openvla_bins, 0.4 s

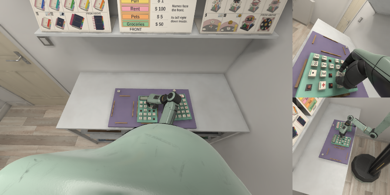R 40 71 922, -8 48 87, -86 -48 19, 7, tips 19 37 149, 21 72 149, 8 54 76, -13 51 68. Base. Camera 1754, 0 -53 -85

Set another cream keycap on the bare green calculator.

120 139 127 128 97 81 0 128 128 128 128 128 128 128 128 128 128 128 128 128 128 128
